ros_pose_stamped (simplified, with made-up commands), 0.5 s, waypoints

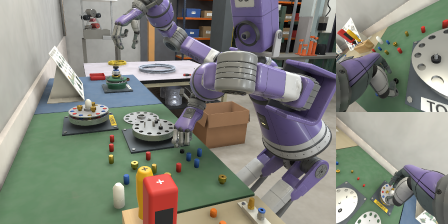R 556 -198 342, 0 0 -100, 98 20 0, 34, tips 15 22 124, 23 71 125, 6 71 125, -10 40 66. L 415 67 26, 0 0 -100, -76 -65 0, 15, tips 17 -26 106, 17 -68 108, 7 -44 74, -10 -40 66. Base. Camera 702 800 436, -28 -90 -34, -96 29 2
right_pose: {position: {x: 0.5564, y: -0.1982, z: 0.3424}, orientation: {x: 0.632, y: 0.775, z: -0.001, w: 0.000}}
right_gripper: {position: 0.0340}
right_thumb: {thumb_x: 0.0152, thumb_y: 0.0222, thumb_z: 0.1241}
right_index: {index_x: 0.0234, index_y: 0.0709, index_z: 0.1252}
right_middle: {middle_x: 0.0060, middle_y: 0.0714, middle_z: 0.1251}
right_ring: {ring_x: -0.0100, ring_y: 0.0401, ring_z: 0.0661}
left_pose: {position: {x: 0.4153, y: 0.0675, z: 0.0265}, orientation: {x: 0.908, y: -0.420, z: 0.002, w: 0.001}}
left_gripper: {position: 0.0149}
left_thumb: {thumb_x: 0.0168, thumb_y: -0.0258, thumb_z: 0.1060}
left_index: {index_x: 0.0172, index_y: -0.0677, index_z: 0.1083}
left_middle: {middle_x: 0.0066, middle_y: -0.0437, middle_z: 0.0736}
left_ring: {ring_x: -0.0099, ring_y: -0.0398, ring_z: 0.0662}
base: {forward: 0.0000, left: 0.0000, turn_left: 0.000}

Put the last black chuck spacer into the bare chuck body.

right_pose: {position: {x: 0.5563, y: -0.1982, z: 0.3423}, orientation: {x: 0.632, y: 0.775, z: -0.001, w: 0.000}}
right_gripper: {position: 0.0342}
right_thumb: {thumb_x: 0.0151, thumb_y: 0.0214, thumb_z: 0.1244}
right_index: {index_x: 0.0236, index_y: 0.0701, index_z: 0.1254}
right_middle: {middle_x: 0.0060, middle_y: 0.0715, middle_z: 0.1250}
right_ring: {ring_x: -0.0100, ring_y: 0.0401, ring_z: 0.0668}
left_pose: {position: {x: 0.4146, y: 0.0691, z: 0.0019}, orientation: {x: 0.893, y: -0.451, z: 0.002, w: 0.000}}
left_gripper: {position: 0.0070}
left_thumb: {thumb_x: 0.0178, thumb_y: -0.0308, thumb_z: 0.1060}
left_index: {index_x: 0.0180, index_y: -0.0601, index_z: 0.1075}
left_middle: {middle_x: 0.0066, middle_y: -0.0438, middle_z: 0.0733}
left_ring: {ring_x: -0.0099, ring_y: -0.0397, ring_z: 0.0662}
base: {forward: 0.0000, left: -0.0001, turn_left: 0.000}
